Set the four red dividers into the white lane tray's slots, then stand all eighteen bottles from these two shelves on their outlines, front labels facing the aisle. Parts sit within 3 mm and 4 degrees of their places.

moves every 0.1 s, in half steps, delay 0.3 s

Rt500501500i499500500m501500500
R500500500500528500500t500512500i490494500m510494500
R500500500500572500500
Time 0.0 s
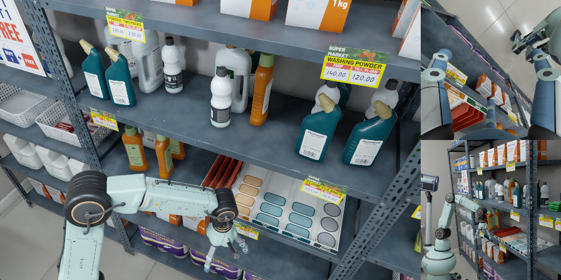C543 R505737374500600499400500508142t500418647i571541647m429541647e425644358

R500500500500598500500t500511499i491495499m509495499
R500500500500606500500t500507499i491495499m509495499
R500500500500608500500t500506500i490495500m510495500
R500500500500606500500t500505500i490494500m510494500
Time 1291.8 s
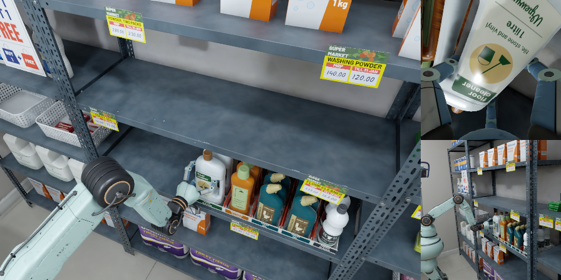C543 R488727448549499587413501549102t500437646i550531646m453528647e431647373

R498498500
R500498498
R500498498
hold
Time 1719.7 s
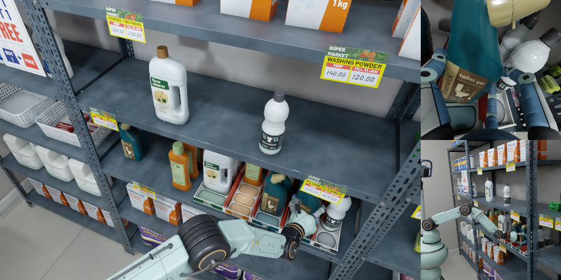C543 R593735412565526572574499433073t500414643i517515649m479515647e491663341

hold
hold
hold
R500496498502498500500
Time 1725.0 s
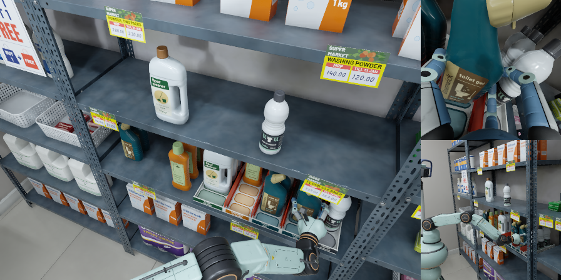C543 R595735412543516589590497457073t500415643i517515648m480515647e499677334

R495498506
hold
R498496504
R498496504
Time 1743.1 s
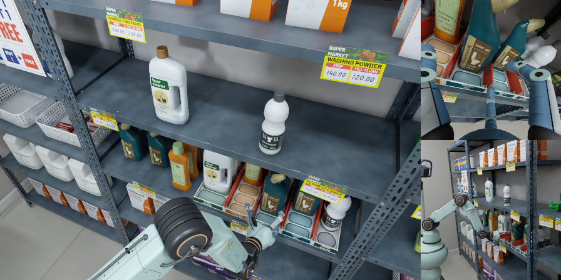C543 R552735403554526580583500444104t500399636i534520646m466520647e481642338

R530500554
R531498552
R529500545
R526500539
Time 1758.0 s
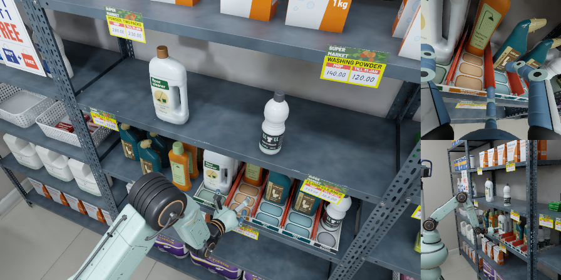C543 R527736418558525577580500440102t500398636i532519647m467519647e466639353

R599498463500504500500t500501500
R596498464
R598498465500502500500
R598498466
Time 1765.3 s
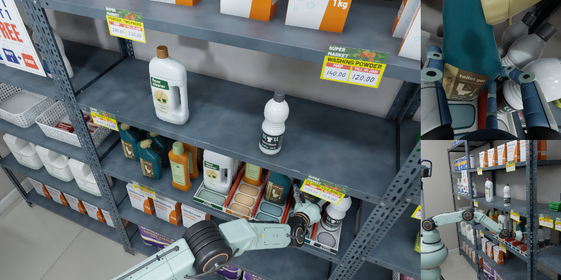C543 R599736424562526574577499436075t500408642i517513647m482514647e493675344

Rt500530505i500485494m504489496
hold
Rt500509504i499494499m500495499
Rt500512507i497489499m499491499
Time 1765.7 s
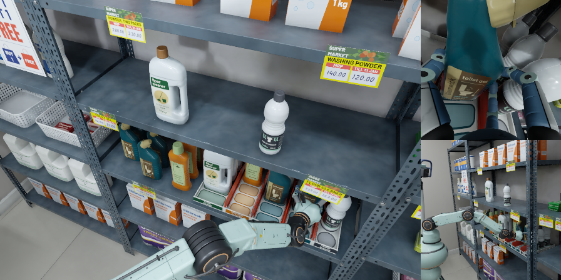C543 R599736424561527574577499436072t500415643i518515647m483516647e493675344

Rt500513508i496484498m499486499
Rt500513508i495479496m499483498
Rt500519508i493478494m501481497
Rt500529510i491478492m502481496
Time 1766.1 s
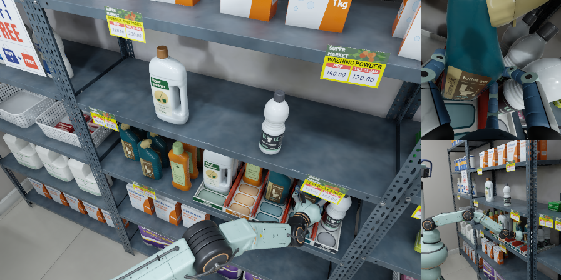C543 R599736424561527574577499436073t500415643i519516647m483516646e493675344

Rt500538509i492478491m503481494
Ri494479492m504482493
Ri496480492m503482493
Rt500539507i497481493m502481493
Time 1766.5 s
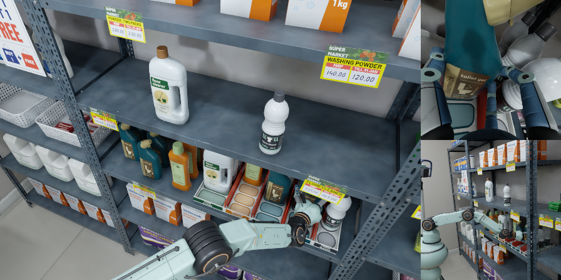C543 R599736423562526574577499436073t500410643i518512648m482513647e494675344

Rt500540507i498481493m503481493
hold
hold
hold
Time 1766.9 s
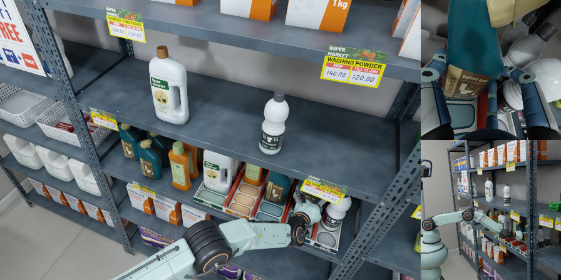C543 R599736424562526574577499436072t500416644i518515648m482515647e493675344

hold
R504494498
R504488498
hold
R502490500
hold
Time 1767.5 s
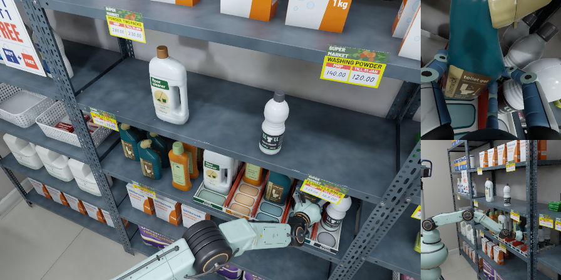C543 R599736424561527574577499436072t500417644i518516648m482516647e493675344

hold
hold
hold
hold
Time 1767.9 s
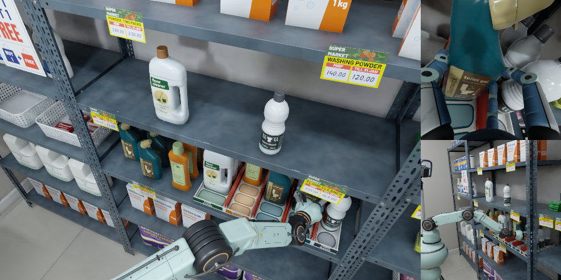C543 R599735423562527574577499436072t500418645i518517648m481517647e493674344

hold
R496496500502498500500
R494496501500496500500
R494496501500496500500
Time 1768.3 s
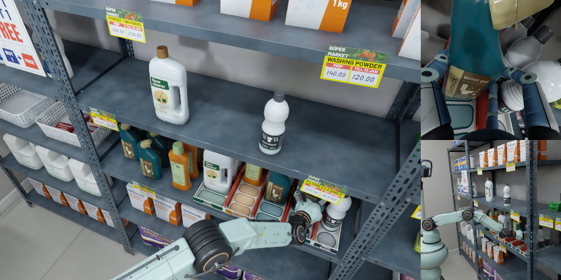C543 R599734424562527574577498436072t500418645i518517648m481517647e493674344

R494498501500494500500
R494500501498494502500
R496498500500496502500
hold
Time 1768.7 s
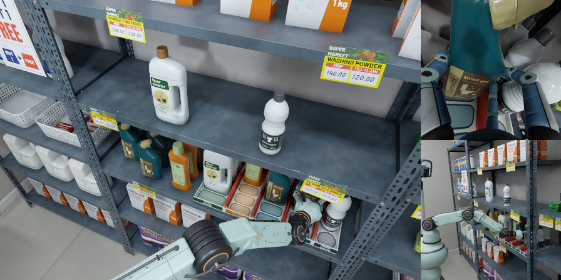C543 R598734424560527575578498438072t500418645i518517648m481517647e493674344

hold
R498498500
hold
hold
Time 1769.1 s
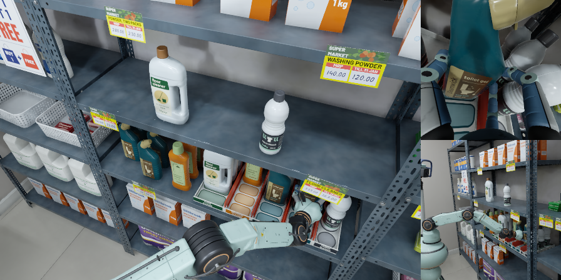C543 R598734424558528577580498440072t500418645i518517648m481517647e494674343

hold
hold
R498496500
hold
hold
R498496498
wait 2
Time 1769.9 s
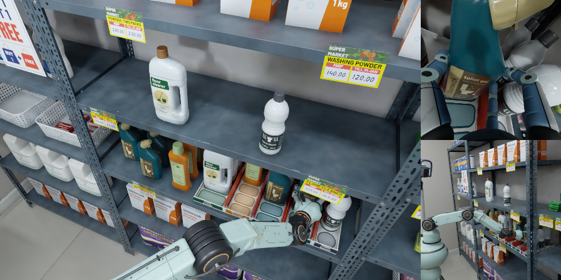C543 R597734424558528577580498440072t500418645i518517648m481517647e494674344

R498500500
R498502500500502502500
R498504500
R498504500
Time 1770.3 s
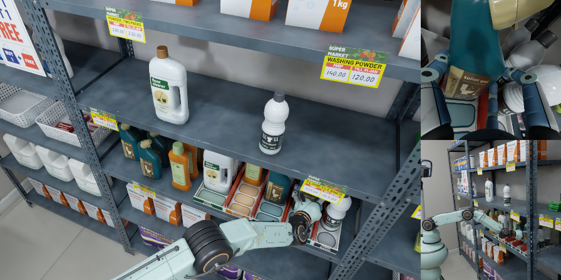C543 R597734424558528577580498440072t500418645i518517648m481517647e493673343

hold
hold
hold
Rt500493499i513507500m487507500
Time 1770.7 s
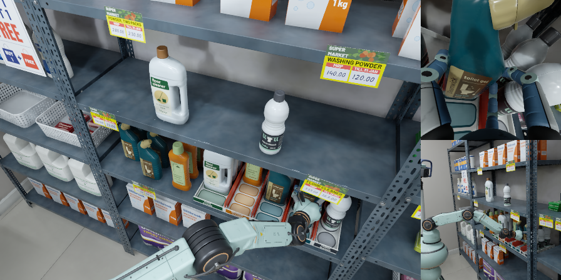C543 R597735424558528576580498440072t500418645i518517648m481517647e493674344

Rt500498501i512505500m487505500
Ri513503499m487505500
Rt500496500i513505499m486507500
R502504500500500500500t500494498i508505500m492506500
Rt500489494i503504501m496504500
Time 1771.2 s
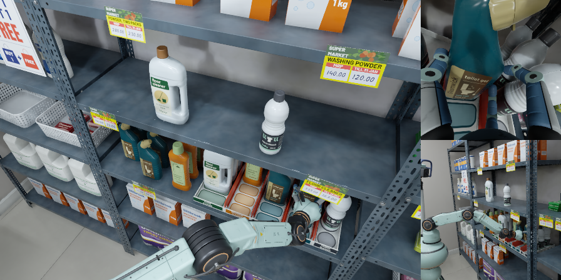C543 R597735424558528576580498440087t500414645i527521648m472520647e493674344

R500502500t500483488i499501501m500501500
Rt500487491m501499500
Rt500500499i501498500m499498500
Rt500507504m499498500
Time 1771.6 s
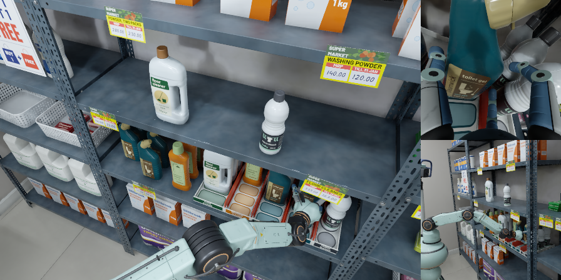C543 R597735424558528576580498440106t500405641i535525648m463526647e493674344

Rt500511507
Rt500508505i501499499m499499500
Rt500504503i501498499m499499500
Rt500501500
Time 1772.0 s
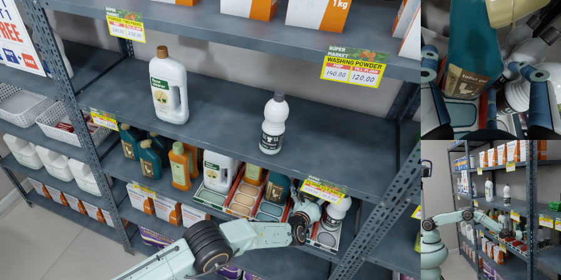C543 R597735424558528576580498440107t500403639i535524648m463524647e493674344

R498500486i501499500
R492500467i501500500
R477500455t500499500
R459498453t500499500
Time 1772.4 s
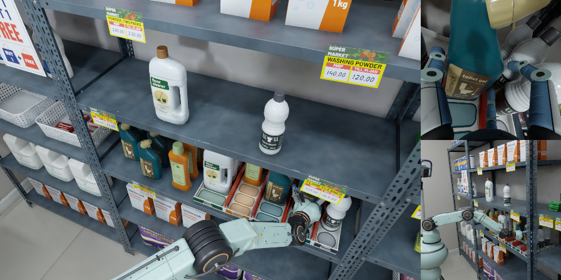C543 R597735424558528576580498440102t500409643i536522647m462523647e493674344

R435498465
R412500480
R398500497500498500500
R396500509
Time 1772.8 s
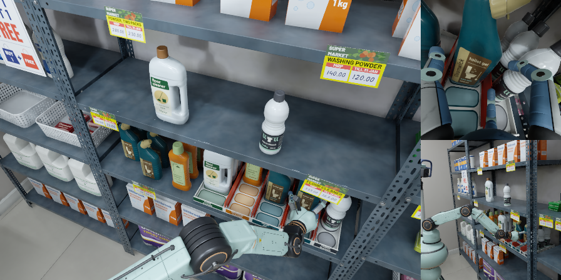C543 R590735415558528576580498440103t500408643i537522647m462523647e492665341

R402500515
R408500516500498500500
R407500518
R401500521
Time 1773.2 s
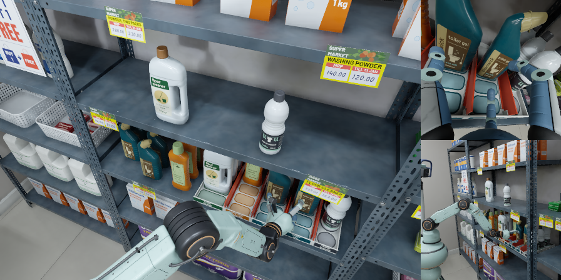C543 R568735414558527577580498440103t500408643i537522647m462523647e485652342

R397500521500496502500
R399502521
R403502520500498500500
R407502520
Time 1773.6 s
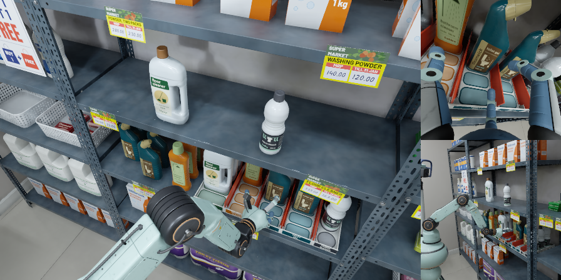C543 R547735419557527577581498441103t500408643i537522647m462523647e476644347

R407500520500498500500
R399502519
R395502521500498500500
R393504522
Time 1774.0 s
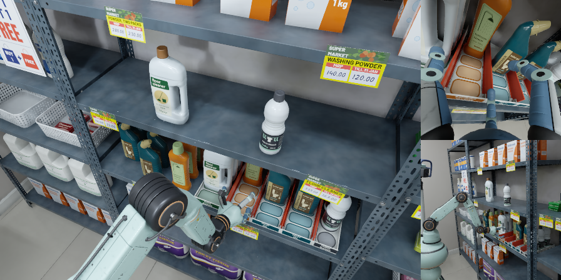C543 R525736423556527578582499442103t500408643i537522647m462523647e467639353

R393502522502498500500
R393502520502496500500
R393502520
R393504522
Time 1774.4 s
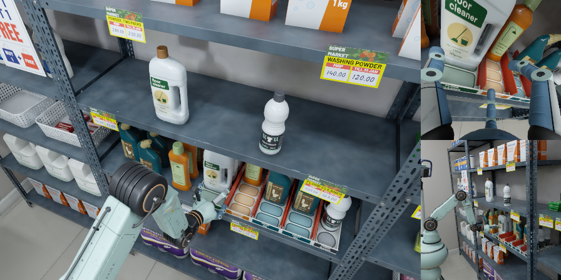C543 R502736428555527579582499443103t500408643i537522647m462523647e455636360

R393504522500498500500
R393502520
R393502520500498500500
R395502521
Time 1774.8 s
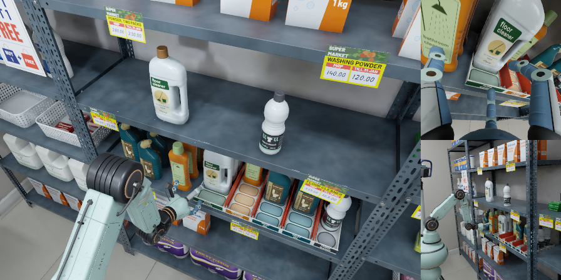C543 R478737433554527580583500444103t500408643i537522647m462523647e441635367

R395504523500498500500
R392502526
R398502529500498500500
R406502534
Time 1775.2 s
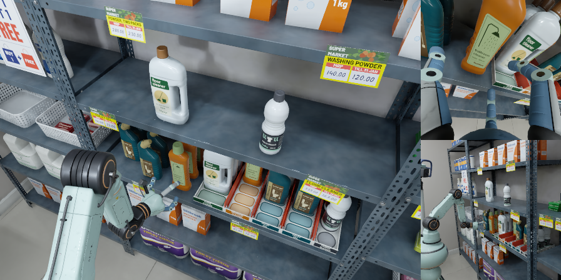C543 R454737438553527581584500445103t500408643i537522647m462523647e424635372

R425502538502498500500
R454502535
R479500526
hold
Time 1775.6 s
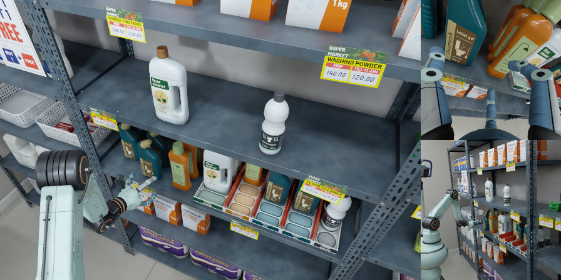C543 R433737445552526581584500446103t500408643i537522647m462523647e407637374

R500500502
hold
hold
hold
hold
